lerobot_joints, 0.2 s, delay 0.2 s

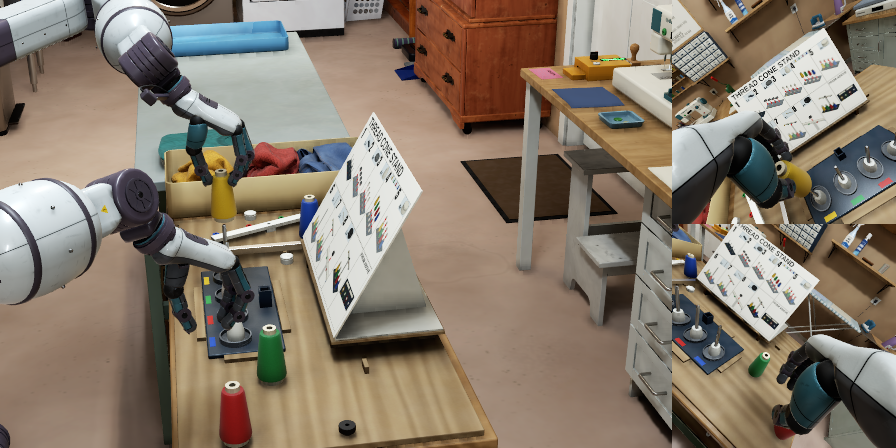R joints 101 85 -80 135 60 -58 45, 566 -329 185, 0 0 -100, 98 21 0, 35, tips 21 30 153, 34 85 155, 9 86 155. L joints 126 53 -98 133 57 -79 83, 613 118 243, 0 -1 -100, -100 4 -1, 27, tips 22 -34 153, 34 -80 154, 9 -82 154. Torso joints 445. Base. Camera 563 -1747 971, 13 90 -41, 99 -15 -2
{"right_j1.pos": 101.5, "right_j2.pos": 85.4, "right_j3.pos": -80.2, "right_j4.pos": 134.6, "right_j5.pos": 60.4, "right_j6.pos": -58.5, "right_j7.pos": 44.6, "right_grip.pos": 29, "right_thumb_x.pos": 21.4, "right_thumb_y.pos": 30.3, "right_thumb_z.pos": 152.8, "right_index_x.pos": 33.8, "right_index_y.pos": 85.2, "right_index_z.pos": 154.7, "right_middle_x.pos": 9.4, "right_middle_y.pos": 85.7, "right_middle_z.pos": 154.7, "left_j1.pos": 126.4, "left_j2.pos": 53.0, "left_j3.pos": -98.2, "left_j4.pos": 133.2, "left_j5.pos": 56.9, "left_j6.pos": -78.7, "left_j7.pos": 82.9, "left_grip.pos": 22, "left_thumb_x.pos": 21.5, "left_thumb_y.pos": -33.6, "left_thumb_z.pos": 152.9, "left_index_x.pos": 33.9, "left_index_y.pos": -79.9, "left_index_z.pos": 154.3, "left_middle_x.pos": 8.6, "left_middle_y.pos": -81.6, "left_middle_z.pos": 154.4, "t1.pos": 444.7, "forward.pos": 0.0, "left.pos": 0.0, "turn_left.pos": 0.0}

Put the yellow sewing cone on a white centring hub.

{"right_j1.pos": 101.5, "right_j2.pos": 85.4, "right_j3.pos": -80.2, "right_j4.pos": 134.6, "right_j5.pos": 60.4, "right_j6.pos": -58.4, "right_j7.pos": 44.6, "right_grip.pos": 29, "right_thumb_x.pos": 21.5, "right_thumb_y.pos": 30.4, "right_thumb_z.pos": 152.9, "right_index_x.pos": 33.8, "right_index_y.pos": 85.1, "right_index_z.pos": 154.7, "right_middle_x.pos": 9.4, "right_middle_y.pos": 85.7, "right_middle_z.pos": 154.7, "left_j1.pos": 125.0, "left_j2.pos": 52.9, "left_j3.pos": -98.7, "left_j4.pos": 133.2, "left_j5.pos": 55.2, "left_j6.pos": -78.3, "left_j7.pos": 83.4, "left_grip.pos": 10, "left_thumb_x.pos": 22.4, "left_thumb_y.pos": -50.2, "left_thumb_z.pos": 148.9, "left_index_x.pos": 32.6, "left_index_y.pos": -72.0, "left_index_z.pos": 152.2, "left_middle_x.pos": 8.4, "left_middle_y.pos": -73.6, "left_middle_z.pos": 151.6, "t1.pos": 444.7, "forward.pos": -0.1, "left.pos": -0.1, "turn_left.pos": 0.0}
